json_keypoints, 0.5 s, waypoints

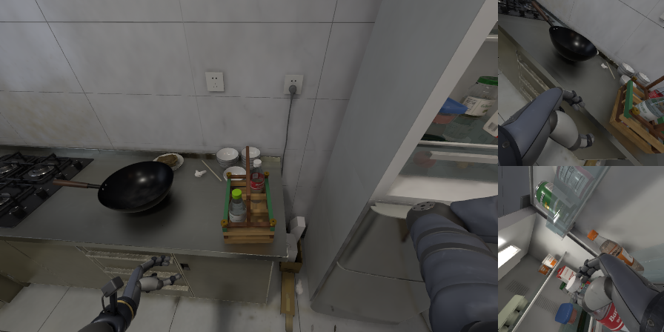R 258 -698 632, 95 -32 0, -32 -95 0, 23, tips 14 28 124, 24 67 125, 6 64 124, -10 43 56, -22 42 50. L 426 151 133, 38 -77 -51, -81 -54 21, 57, tips 15 -11 125, 24 -82 126, 6 -83 126, -10 -40 66, -22 -39 59. Base. Head -13 39. Camera 134 -20 719, 76 -17 -63, -22 -98 0
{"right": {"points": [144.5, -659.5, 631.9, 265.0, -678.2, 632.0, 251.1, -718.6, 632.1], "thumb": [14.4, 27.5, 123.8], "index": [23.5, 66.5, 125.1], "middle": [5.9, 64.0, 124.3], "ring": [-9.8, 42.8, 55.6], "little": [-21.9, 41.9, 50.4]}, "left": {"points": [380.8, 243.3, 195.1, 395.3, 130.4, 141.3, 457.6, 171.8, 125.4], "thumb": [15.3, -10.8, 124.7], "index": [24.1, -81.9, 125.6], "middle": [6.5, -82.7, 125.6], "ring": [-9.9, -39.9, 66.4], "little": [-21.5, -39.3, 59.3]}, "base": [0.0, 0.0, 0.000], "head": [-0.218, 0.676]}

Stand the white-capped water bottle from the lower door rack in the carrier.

{"right": {"points": [221.8, -585.7, 582.0, 333.5, -539.5, 582.3, 341.1, -566.5, 582.5], "thumb": [20.8, 46.3, 117.8], "index": [22.2, 54.5, 121.3], "middle": [5.6, 58.6, 122.2], "ring": [-9.9, 43.0, 55.3], "little": [-21.5, 41.9, 50.4]}, "left": {"points": [380.8, 244.3, 194.9, 395.2, 131.3, 141.3, 457.8, 172.8, 125.4], "thumb": [15.3, -10.2, 124.6], "index": [24.0, -82.6, 125.7], "middle": [6.4, -82.8, 125.6], "ring": [-9.9, -39.8, 66.4], "little": [-21.3, -39.4, 59.2]}, "head": [-0.217, 0.675]}
